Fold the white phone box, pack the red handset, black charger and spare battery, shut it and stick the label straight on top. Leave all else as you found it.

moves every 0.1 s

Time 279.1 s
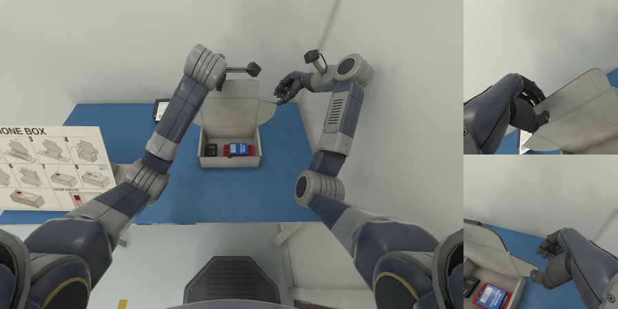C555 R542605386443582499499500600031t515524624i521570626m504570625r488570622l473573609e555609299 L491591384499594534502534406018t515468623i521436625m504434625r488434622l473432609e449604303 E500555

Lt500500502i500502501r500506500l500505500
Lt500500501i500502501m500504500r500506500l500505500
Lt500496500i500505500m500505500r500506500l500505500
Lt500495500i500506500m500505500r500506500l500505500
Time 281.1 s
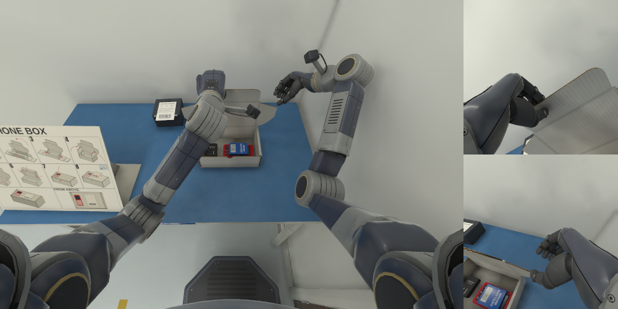C555 R542605386443582499498500600031t515524624i521570626m504570625r488570622l473573609e555609300 L491593375499576565500565424000t515461624i521448625m504447624r488447622l473443609e444621283 E500555

L499516488516499499500
L499519489516499499500
L499522491516499500500t501484495i499511496
L499526494516499500500
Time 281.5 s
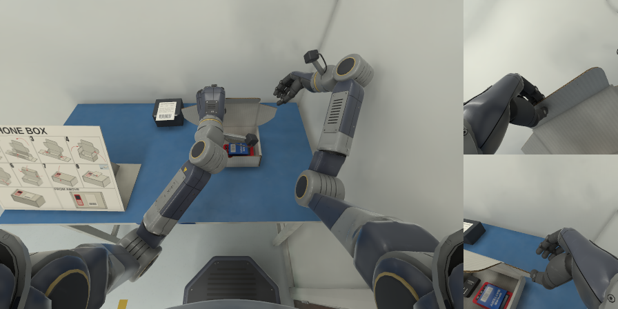C555 R542605386443582499498500600031t515524624i521570626m504570625r488570622l473573609e555609300 L491596370498556583500583444000t515459623i522447626m504446625r488446622l473443609e444629265 E500555

L499528496516499499500t501486495i498513495m500505498
L499530499516499500500l499500500
L499528502513500500500
L499510503502500500500
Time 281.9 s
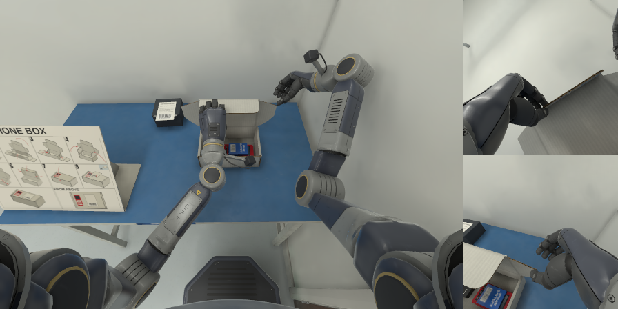C555 R542605386443582499499500600031t515524624i521570626m504570625r488570622l473573609e555609300 L491605369498535594501594465000t515461624i520447626m504446625r488448621l473445609e444632253 E500555

L498490504489500499500t502483493i500512495r500503499
L498481507482500499500
L499480508481500500500t501485495i500510496m501503499r500502499
L500486505486501500500t500494498i499504499m500501500r500501500
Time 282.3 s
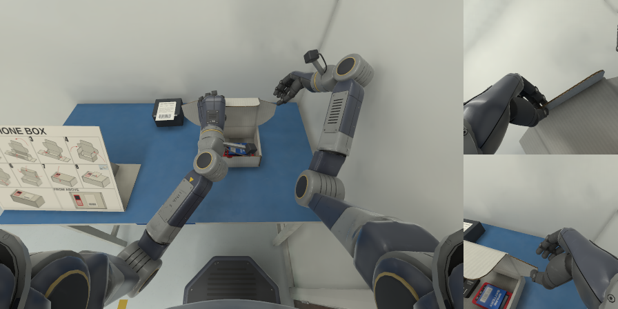C555 R542605386443582499499500600031t515524624i521570626m504570625r488570622l473573609e555609300 L491600371498554584501584446000t516461624i522448626m504447624r488448622l472445609e445630262 E500555

L500493501493501500500t500501500i499499500m500499500r500499500
L500497500497500500500t500502500i499497500m499497500r500498500l500498500
L500497500498500500500t500499500i499500500m500499500r501500500l500499500
L500497500498500500500t500501500i499499500m500499500r500499500l500498500
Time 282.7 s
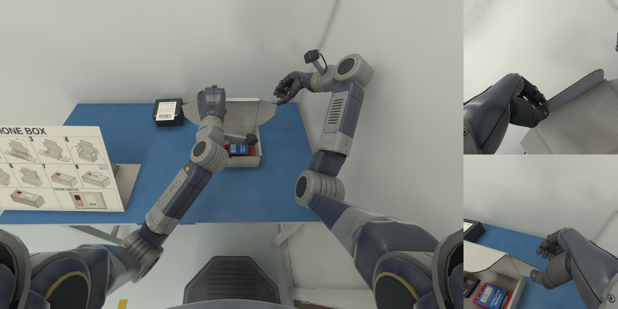C555 R542605386443582499499500600031t515524624i521570626m504570625r488570622l473573609e555609300 L492598372498560580501580440003t515463624i521445626m503445625r488446622l472444609e445629266 E500555

L499497500498500500500t500504500i499496500m500496500r500496500l500496500
Lt500509500i500488499m500491500r500491500l500490500
Li501487499r500490499l500492500
L500499499t500505500i501493500r500493500l500494500
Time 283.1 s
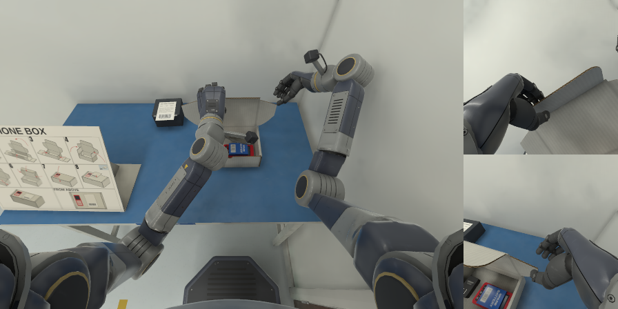C555 R542605386443582499499500600031t515524624i521570626m504570625r488570622l473573609e555609299 L491597372499561579501579439017t515469624i520436625m503438625r488438622l472435609e445628268 E500555

Li501499500
Li500502500
L499499499t500502500i500500499m500498501r500498500l500497500
L499491494497500500500i500499500
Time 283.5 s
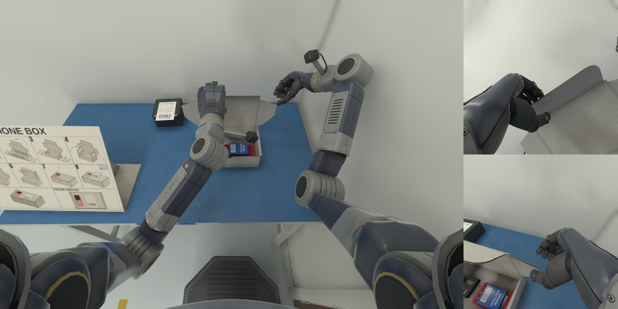C555 R542605386443582499499500600031t515524624i521570626m504570625r488570622l473573609e555609299 L492597372499561579501579439021t515471624i521435625m504435625r488435622l473433609e445628268 E500555

L498482487493500499500t500503500i500498500m500497500r500497500l500497500
L492481484489501497500i500498501l500498500
L483485486487502495500t500502500i500498500m501498500r500498500l500498500
L470491490485504492500t500502500i500498500m501498500r500498500l500498500
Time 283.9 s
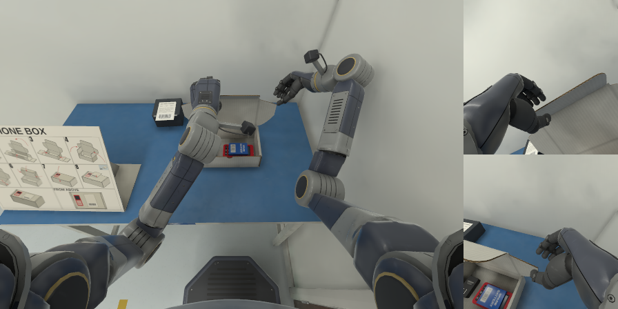C555 R542605386443582499499500600031t515524624i521570626m504570625r488570622l473573609e555609299 L488591366503572569503569428026t515474624i521432626m504433625r488432622l473430609e444626274 E500555

L459496493483505488500t500502500i500498500m500498500
L457499498482506486500t500502500m500498500r500498500l500498500
L459501503481506486500t500502500
L463505510481506486500i500499500m500499500
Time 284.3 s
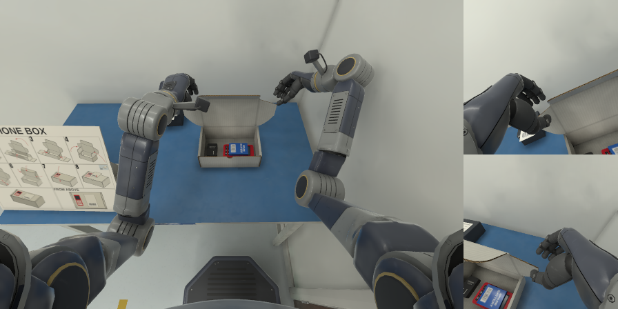C555 R542605386443582499499500600031t515524624i521570626m504570625r488570622l473573609e556609300 L471591365523585547508546412030t515476624i521431626m504430625r488430622l473428609e438623278 E500555

L467508517481506486500
L471511525482506486500
L474513531482506486500
L475515535482506486500
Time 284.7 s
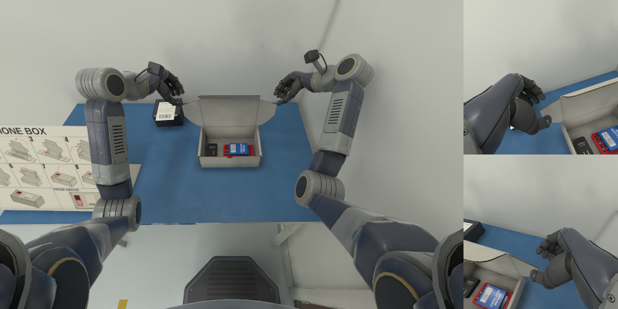C555 R542605386443582499499500600031t515524624i521570626m504570625r488570622l473573609e556609299 L459596375545587518506518402032t515477624i521430626m504430625r488429622l473427609e431615288 E500555

L477515535483505486500
L485510523488503491500
L495503508
hold
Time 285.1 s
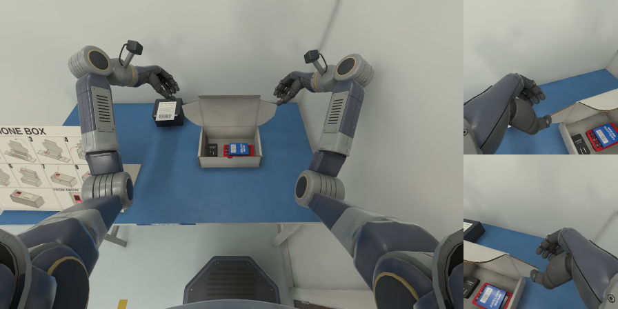C555 R542605385443582499499500600031t515524624i521570626m504570625r488570622l473573609e556609299 L452600384557582500501499400032t515477624i521430626m504430625r488429622l473427609e428606296 E500555

hold
hold
hold
hold
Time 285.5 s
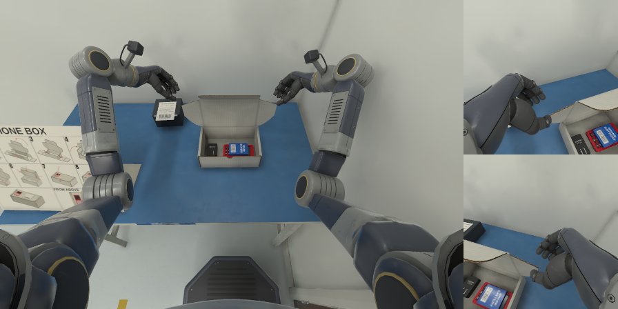C555 R542605386443582499499500600031t515524624i521570626m504570625r488570622l473573609e556609299 L452600384557582501502500400032t515477624i521430626m504430625r488429622l473427609e428606296 E500555

L501501499
hold
hold
hold
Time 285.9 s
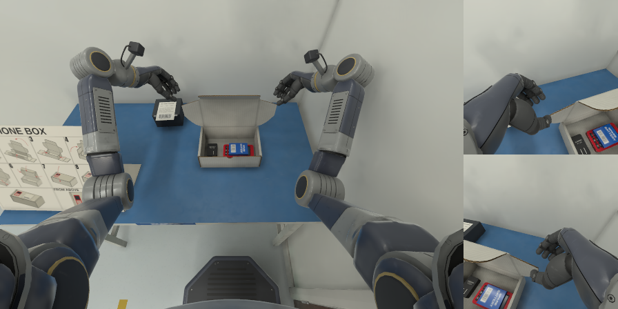C555 R542605386443582499499500600031t515524624i521570626m504570625r488570622l473573609e556609299 L453600384557582501502500400032t515477624i521430626m504430625r488429622l473427609e428607296 E500555

R497504499i500499500 L508510499i500501500
R494508498t500501500r500498500l500498500 L515520498t500499500r500502500l500502500
R492512498t501505499i500497499m500499500 L517523497t500494499i500503499m500501500
R490513499t500503500i500496500m500497500r500497500l500497500 L516521498t500497500i500504500m500503500r500504500l500503500
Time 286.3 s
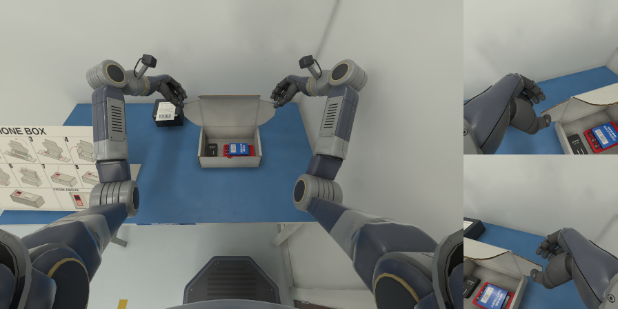C555 R539609385443582499498500600028t515526624i521568625m504569625r488569622l473571609e554611298 L458609384557582501502500400028t515474624i521432625m504430625r488431622l473429609e431611293 E500555

R489515498t500503500i500498500m500499500r500497500l500496500 L514520498t500497500i500502500m500501500l500503500
R489515499t501508498i500495499m500498499 L512517499t501493498i500504499m500502499
R493510499t500501500i500499500m500500501 L508510499t500499500i500501500m500501500r500501500
R497503499t500506499i500496499m500498500 Lt500494498i500504499m500502499
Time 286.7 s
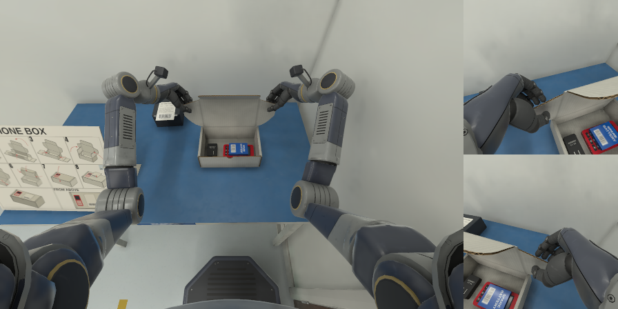C555 R536615385443582499498500600021t516531623i521565625m504568625r488566622l473568609e553613295 L463615384557582501502500400021t516470623i521435625m504433625r488434622l473431609e434614290 E500555

Rt499497502i500501501m500498501 Lt499503502i500500501m500502501
Rt500501500i500499500m500499500r499495500l500495500 Lt500499500m500501500r500504500l500504500
Rt501506498i500496499m500498499r499494500 Lt500494499i500503500m500502500r500505500l500505500
Rt500504500i500495500m500495500r500495500l500495500 Lt500496500i500505500m500505500r500505500
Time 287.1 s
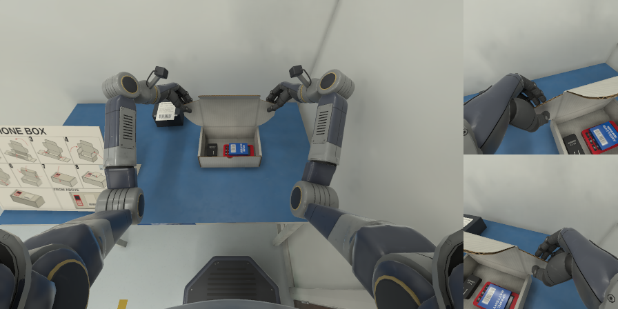C555 R535615385443582499499500600015t516534623i521562625m504565625r487561622l473564609e553613294 L463615384557582501502500400016t515467623i521437625m504435625r488438622l473435609e434614290 E500555

Rt500502501r500494500l500495500 Lt500498501i500505500r500505500l500504500
Ri500498501r500495500l499495500 Lt500500501i500504500m500504500r500505500l500504500
Rt500502501i500496500m500495500r500495500l500495500 Lt500498501i500505500m500505500r500505500l500504500
Rt500504500i500495500m500495500r500494500l500495500 Lt500496500i500505500m500505500r500506500l500504500
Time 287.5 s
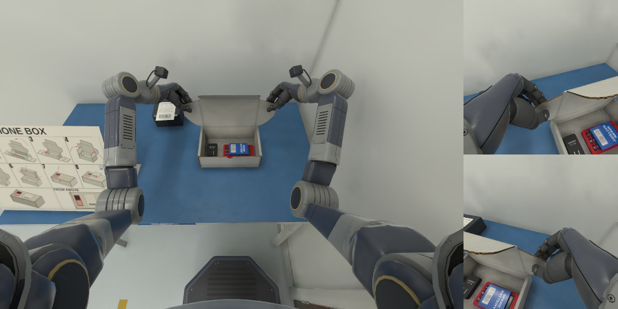C555 R535615385443582499499500600009t515535625i521558625m504559625r487556622l473558609e553613294 L463615384557582501502500400008t515465624i521443625m504441625r488443622l473440609e434614290 E500555

Rt500505500i500495500m500495500r500495500l500494500 Lt500496500i500505500r500506500l500504500
Rt500506500i500495500m500495500l500496500 Lt500495500i500505500m500505500l500504500
Rt500502500i500495500m500495500r500499499 Lt500495500i500505500m500505500l500504500
Rt500502499i500497500m500497500r500498499l500498500 Lt500501500i500502500m500505500r500501499l500504500
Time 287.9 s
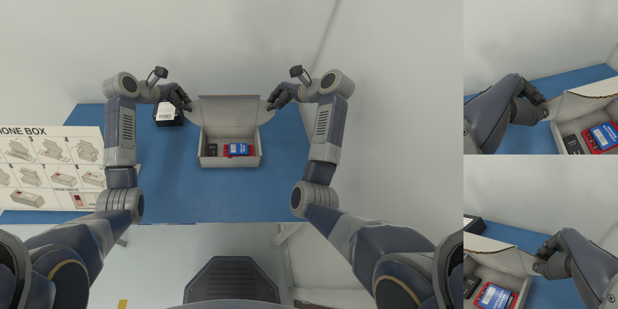C555 R535615385443582499498500600001t515538625i521553626m504554626r487553622l473553609e553613295 L463615384557582501502500400001t515462625i521447626m504446625r488447622l473445609e434614291 E500555

Rt500509497i499496498m500499499l500498500 Lt500495499i500503499m500500499r500502499l500506500
Rt501517494i499494497m500498498r501498499 Lt501488496i499506497m500501499
Rt502521492i499492496m500497498r501497499 Lt502480492i499509496m500502498r500502499
R501499498500501500500m500497498 L500499498500499499500t502480492i499511495m500504498r500503499
